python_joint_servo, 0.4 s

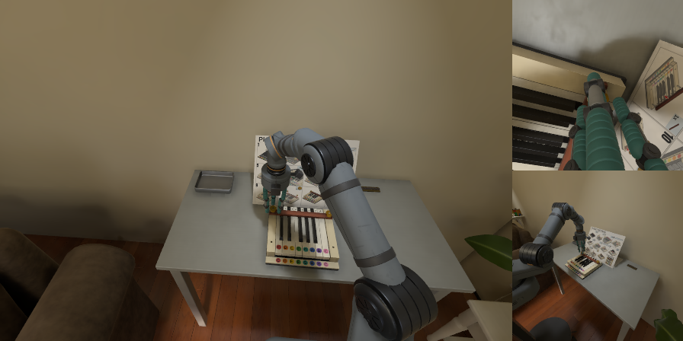R joints 23 -51 53 71 -18 65 -141, 615 157 81, 0 0 -100, 47 88 0, 38. Torso joints 738. Base. Camera 23 176 799, 74 6 -67, 8 -100 0
arm.servo_j([0.394, -0.882, 0.931, 1.240, -0.309, 1.134, -2.469])
arm.gripper.move(0.038)
torso.move(0.738)
base.move(0.000, 0.000, 0.000)

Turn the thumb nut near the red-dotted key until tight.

arm.servo_j([0.401, -0.891, 0.926, 1.248, -0.308, 1.122, -2.461])
arm.gripper.move(0.022)
